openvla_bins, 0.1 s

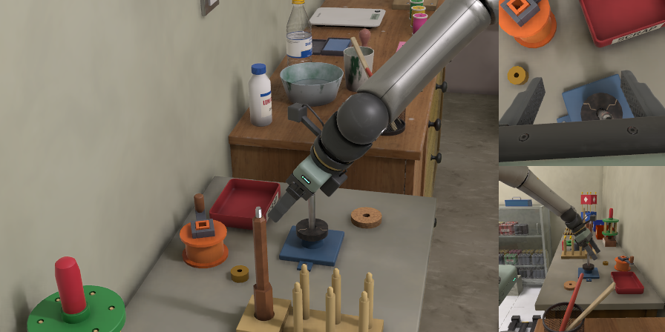R 68 60 1272, -46 59 66, 52 -43 74, 82. Camera 1518, -5 -88 -47

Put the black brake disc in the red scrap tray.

135 136 133 128 128 128 191
